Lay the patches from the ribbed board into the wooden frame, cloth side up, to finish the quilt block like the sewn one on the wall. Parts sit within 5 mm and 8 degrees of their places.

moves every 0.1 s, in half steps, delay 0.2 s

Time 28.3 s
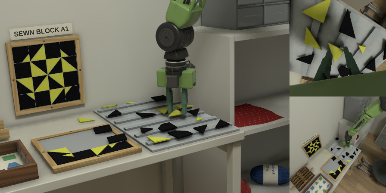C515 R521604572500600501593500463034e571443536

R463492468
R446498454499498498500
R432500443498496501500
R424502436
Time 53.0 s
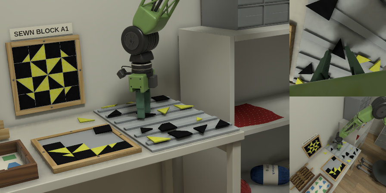C515 R495606579500600500534500594042e558456537

hold
hold
R500500500500500500495
hold
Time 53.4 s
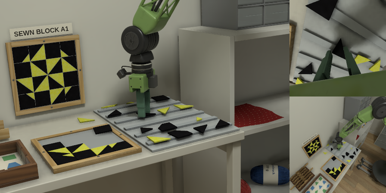C515 R495607579500600500534500594034e558456537

hold
R500492500
R499482498
R497478495
R491482486
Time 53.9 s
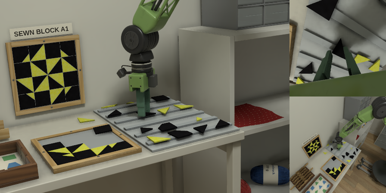C515 R495605579500600500534500594034e559455537

R481490469
R472496449
R461498430500498500500
R453498416
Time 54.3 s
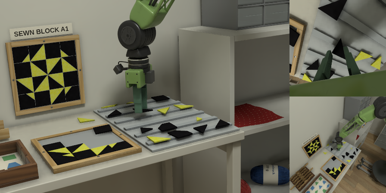C515 R493602575500600500534500594034e559453534

R449500409500498500500
R447502408500498500500
R447500408500498500500
R448500407
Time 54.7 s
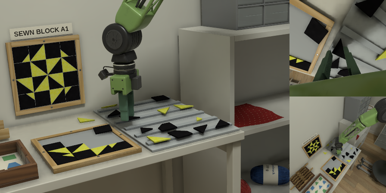C515 R482602555500600500532500595034e553453523

R449500409498498501500
R450502411
R453502418500498500500
R460502428
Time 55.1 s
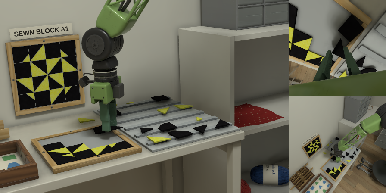C515 R470602535500600500531500595034e546454510

R472504449
R482506471
R492506488498498501500
R497506495
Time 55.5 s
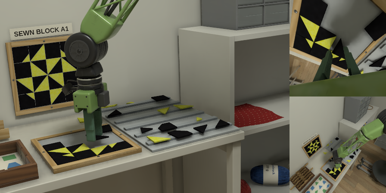C515 R462603521500600501530499595034e540456500

R500506500
hold
R500502500
hold
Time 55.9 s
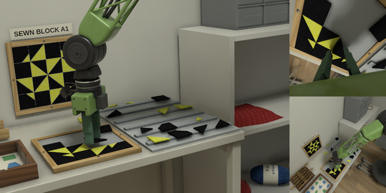C515 R462604520500600500530500596034e539457499

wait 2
R500504500
R500508500
R500512500
R500512500
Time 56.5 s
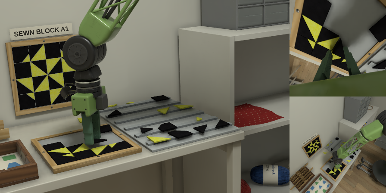C515 R462604520500600500530500596034e539458499

R500510500
R500506500
hold
R500502500
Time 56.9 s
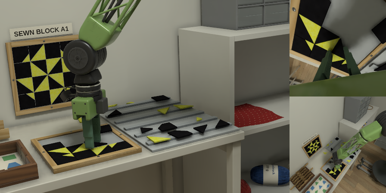C515 R462607520500600500530500596034e538459499

R501502497
R500500496
hold
hold
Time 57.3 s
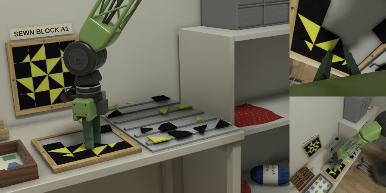C515 R462607520500600500530500596034e538459499

R499500498500500500510
R499500498500500500503
R501498497
R500488500
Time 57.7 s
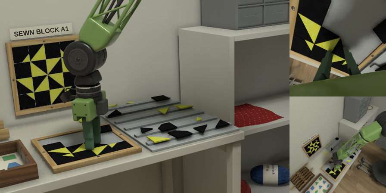C515 R462607520500600500530500596034e538459499

R501478502500500500505
R504474505500498500500
R507476510500494500500
R515484524500484500500
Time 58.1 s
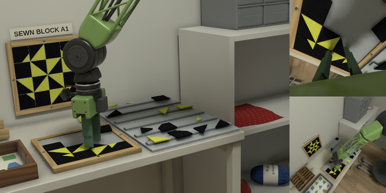C515 R462605519500600500530500596037e539458499

R527492538500474500500
R540496559500462500500
R551498571500452500500
R557500581500446500500
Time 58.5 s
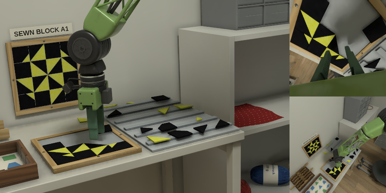C515 R464601523500600500521500598042e542455501

R556500584502444499500
R557500586502444499500
R559500585500444500500
R561500584500442500500
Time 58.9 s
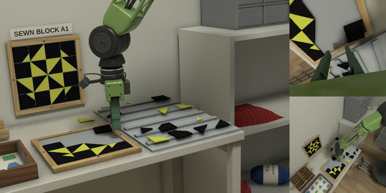C515 R477601542500600500478500598042e549451513

R559498585502442499500
R559500585502442499500
R558500583502444499500
R557500581502444499500
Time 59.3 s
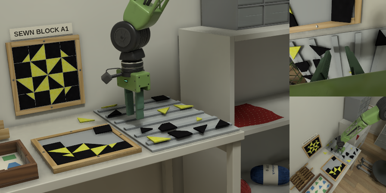C515 R490601561500600500439500579042e557449525

R555500580500446500500
R549500572500452500500
R540500559502462499500
R527500538502474499500
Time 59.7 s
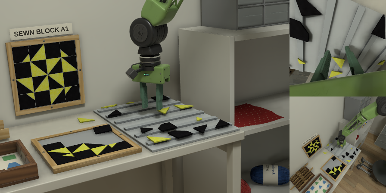C515 R502601577500600500414499551042e565449537

R515500522500484500500
R507500510
hold
hold
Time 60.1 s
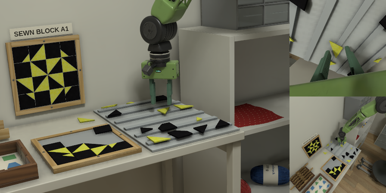C515 R509601588499600500403499526042e569449543

hold
hold
R500506500
R500514500
R500520500
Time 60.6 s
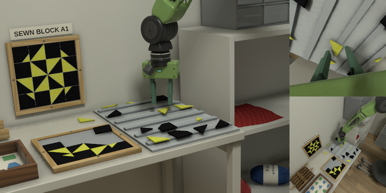C515 R510601589499600500403499526042e569449543

R500520500
R498516501
R498512501
R500508500
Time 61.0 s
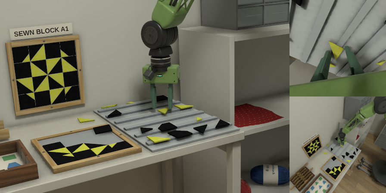C515 R510605589500600500403499526042e568451544

hold
R500502500
R500502500499500498488
hold
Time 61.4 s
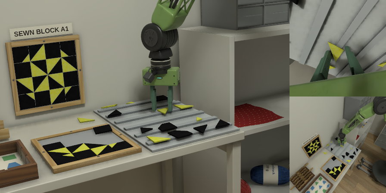C515 R510606589499600500403499526042e567452545

R500500500500500500500
hold
hold
R500500500500500500495
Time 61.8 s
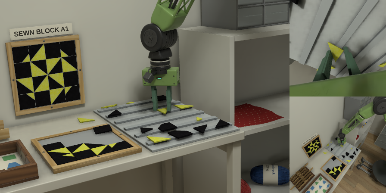C515 R510607589500600500403500526034e566453545

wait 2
R500490500
R500482500
R499478498500502500500
R496482495500504500500
R490486487500510500500
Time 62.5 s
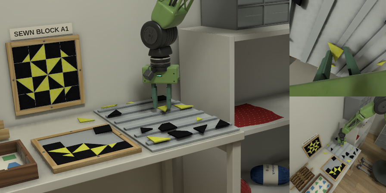C515 R510605589500600500403500526034e567451544

R483494477500516500500
R476500467500524500500
R470500459500532500500
R466500454500536500500
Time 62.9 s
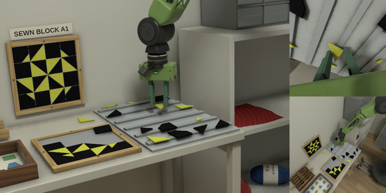C515 R508602586500600500406500533034e567450541

R463500453500536500500
R462500451498536501500
R465500452498536501500
R465500452500536500500
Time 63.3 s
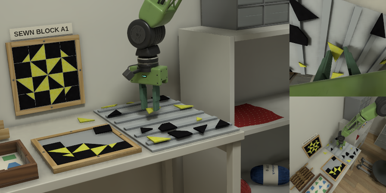C515 R499602575500600500419500559034e562450535

R462502451500536500500
R462500451500538500500
R463500453500538500500
R463500453498536501500
